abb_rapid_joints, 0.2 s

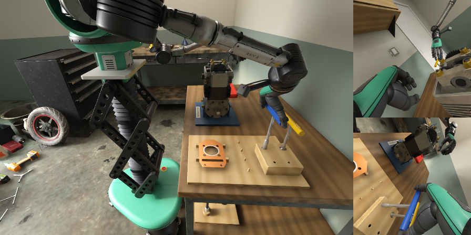R joints 81 52 -102 72 132 -46 -106, 568 -249 958, 39 1 -92, -9 100 -3, 96, tips 17 -9 121, 22 117 119, 4 120 124, -15 130 111, -33 115 94. L joints 18 24 0 93 85 -66 -60, 534 166 1041, 32 -49 -81, -42 69 -59, 16, tips 15 -31 124, 21 -62 125, 4 -62 125, -12 -63 122, -28 -65 109. Torso joints 378. Base. Camera 313 -736 1242, -11 85 -51, 99 9 -6
T_ROB_R: MoveAbsJ [81.5,51.7,-102.3,71.5,132.0,-46.1,-106.0], vmax, fine, tool0;
T_ROB_R: g_MoveTo 96.0;
T_ROB_R: Set_thumb [17.0,-9.5,120.8];
T_ROB_R: Set_index [22.1,117.0,119.2];
T_ROB_R: Set_middle [4.4,120.0,124.3];
T_ROB_R: Set_ring [-15.2,129.9,110.7];
T_ROB_R: Set_little [-33.1,115.4,94.1];
T_ROB_L: MoveAbsJ [18.1,23.8,-0.4,92.7,84.8,-66.3,-60.3], vmax, fine, tool0;
T_ROB_L: g_MoveTo 15.8;
T_ROB_L: Set_thumb [14.9,-31.2,124.4];
T_ROB_L: Set_index [21.0,-61.9,125.3];
T_ROB_L: Set_middle [3.9,-62.3,124.8];
T_ROB_L: Set_ring [-12.5,-62.5,121.7];
T_ROB_L: Set_little [-27.8,-64.7,109.2];
Set_torso [377.8];
Set_base [0.0,0.0,0.0];

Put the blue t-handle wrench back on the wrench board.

T_ROB_R: MoveAbsJ [78.9,50.7,-101.4,69.8,132.4,-45.3,-107.9], vmax, fine, tool0;
T_ROB_R: g_MoveTo 95.7;
T_ROB_R: Set_thumb [16.2,6.5,123.4];
T_ROB_R: Set_index [22.2,117.6,118.5];
T_ROB_R: Set_middle [4.2,104.1,128.4];
T_ROB_R: Set_ring [-15.1,129.9,111.3];
T_ROB_R: Set_little [-33.9,115.7,93.8];
T_ROB_L: g_MoveTo 16.2;
T_ROB_L: Set_thumb [15.0,-31.0,124.0];
T_ROB_L: Set_index [21.0,-62.1,125.4];
T_ROB_L: Set_middle [3.9,-62.5,124.9];
T_ROB_L: Set_ring [-12.5,-62.4,121.8];
T_ROB_L: Set_little [-27.7,-64.5,109.2];
Set_base [0.1,0.1,0.0];
